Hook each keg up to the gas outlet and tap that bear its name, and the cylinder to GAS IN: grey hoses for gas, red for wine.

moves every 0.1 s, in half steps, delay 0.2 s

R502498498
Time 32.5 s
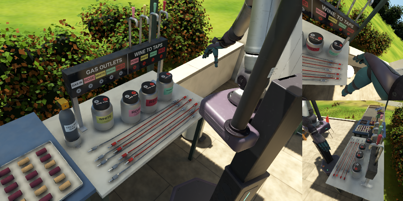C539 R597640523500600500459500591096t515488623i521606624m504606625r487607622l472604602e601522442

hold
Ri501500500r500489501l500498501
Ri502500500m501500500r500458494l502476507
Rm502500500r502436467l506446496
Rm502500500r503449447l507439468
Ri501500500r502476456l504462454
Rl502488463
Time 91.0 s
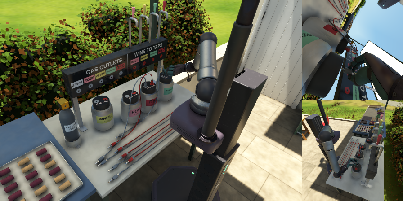C539 R536687571406510533466490407010t514533624i525558625m507556625r489543556l478542551e589611527

R502518496
R502522498
R502526498498500500500
R502528500496500500500
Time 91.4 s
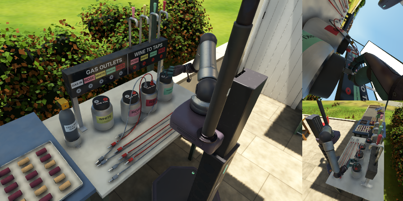C539 R536689570406509533466490407009t513533624i525558625m507556625r489543556l478542551e589613528

R502528500
R502530500496502498500
R502532500496502498500
R500528500
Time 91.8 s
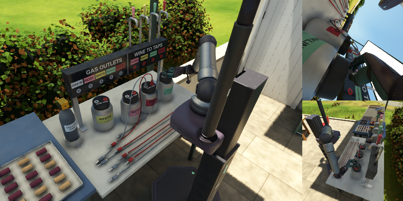C539 R536692570406509533466488407009t511533624i524558625m507557625r489543556l478542551e589616529

R500520500
hold
hold
hold
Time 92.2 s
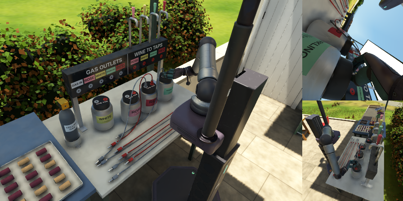C539 R536694571406508533466487407009t511533624i524558625m507557625r489543556l478542551e590619530

R500502498
R500490498
R500488498
hold
hold
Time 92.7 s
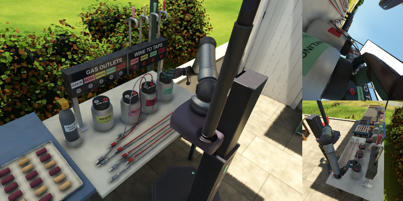C539 R537694571406509533466486407009t512533624i525558625m507557625r489543556l478542551e590618529

hold
R500496498
R500498498t504520493i497491497m498492496r500499502l500499501
Rt502506498i499500499m499502499r500498506l501498505
Rt502496500i500506500m500508500r500499506l501497506
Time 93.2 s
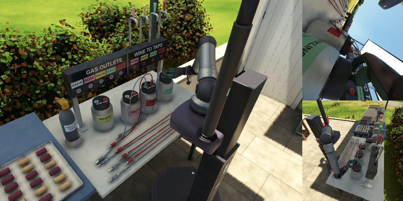C539 R537693571406510533466487407010t513533624i525558625m507556625r489543556l478542551e590617529

Rt502495500i500507500m500509500r500498508l501499505
Rt501494500i499506500m500508500
Ri499503500m500503500l500500502
Rt500499500l500500502
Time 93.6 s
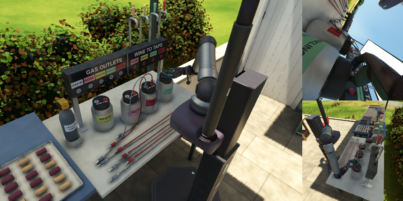C539 R537693571406510533466487407020t515529624i525565625m507565625r490541564l479539557e590617529

hold
R502500496m500501500l501500502
R508498494t500506499i500497499m499498499l501500500
R516496490t500502500i500498500m500498500l500500501e520496496
R530492488t501508498i499496499m500496499r500500499l500500499e536494492
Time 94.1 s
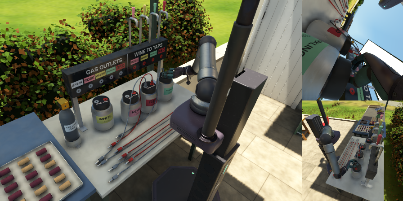C539 R537693571406510533466487407024t515527624i524566625m507567625r490540566l479539559e590617529

R542490482t502516495i499492498m500492497r500500497l500500497e540490490
R558480474496500492500t500502500i500499500m500499500r501500500l501500500
R570472468494500482500t500507498i500497499m500497499r500501498l501500499
R572474466490500470500t499489504i501505502m500504503r500500502l500500502
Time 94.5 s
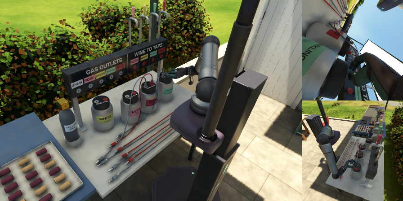C539 R543692568406511533465486407004t516540621i523559624m506560623r490540564l479539557e596615527

R564484464486500462500
R552498468484498458500r500500502
R544508474484496456500
R536516480486488456500m500501500
